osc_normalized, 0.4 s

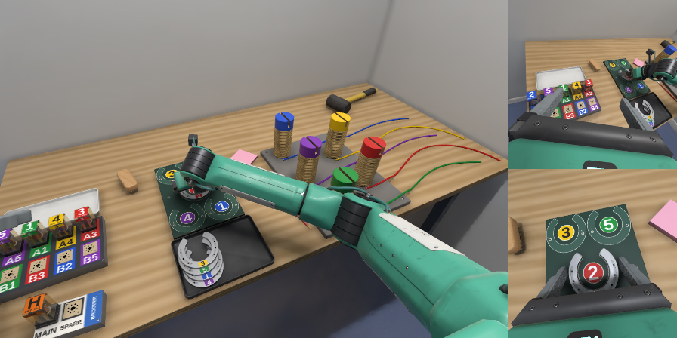R 768 -62 829, 59 5 -81, 9 -100 0, 100. L 561 287 1054, 73 -35 -59, -39 -92 6, 110. Camera 134 -26 1416, 71 -25 -65, -33 -94 0

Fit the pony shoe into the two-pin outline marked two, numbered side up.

[-0.001, -0.002, 0.052, 0.000, 0.000, 0.000, -1.00, 0.000, 0.000, 0.000, 0.000, 0.000, 0.000, -1.00]
